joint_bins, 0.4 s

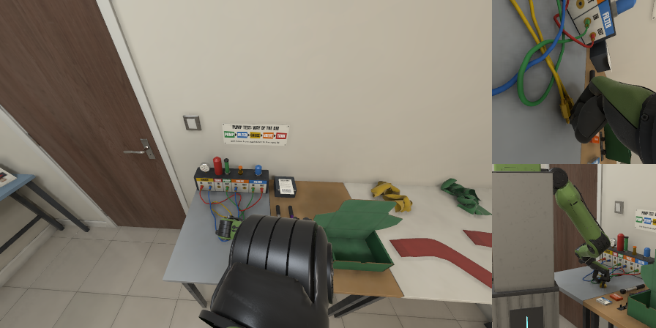R joints -20 33 95 -107 87, 167 -445 14, -52 9 -85, -11 -99 -4, 0, tips 21 44 80, 17 47 124, 6 44 74, -10 40 66. Torso joints 829. Base. Head -69 40. Camera 81 -79 794, 28 -71 -64, -93 -36 0

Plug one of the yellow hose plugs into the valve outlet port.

135 130 116 127 125 0 128 128 128 128 128 128 128 128 128 128 128 128 128 128 128 128 128 128
